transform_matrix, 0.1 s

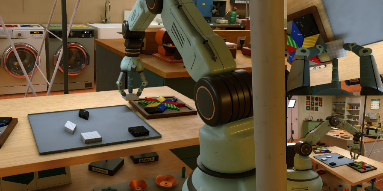R 272 -534 929, 0 2 -100, 95 -30 -1, 50, tips 0 -33 146, 29 16 147, -28 17 147. Base. Camera 82 788 1314, 10 -95 -29, -99 -11 4
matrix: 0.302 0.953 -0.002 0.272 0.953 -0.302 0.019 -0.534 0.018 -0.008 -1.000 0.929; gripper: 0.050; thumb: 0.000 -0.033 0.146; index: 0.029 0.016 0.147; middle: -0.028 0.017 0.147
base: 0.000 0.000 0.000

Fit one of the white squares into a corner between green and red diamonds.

matrix: 0.302 0.953 -0.003 0.249 0.953 -0.302 0.010 -0.589 0.008 -0.006 -1.000 0.920; gripper: 0.035; thumb: 0.000 -0.025 0.144; index: 0.019 0.011 0.143; middle: -0.019 0.011 0.143
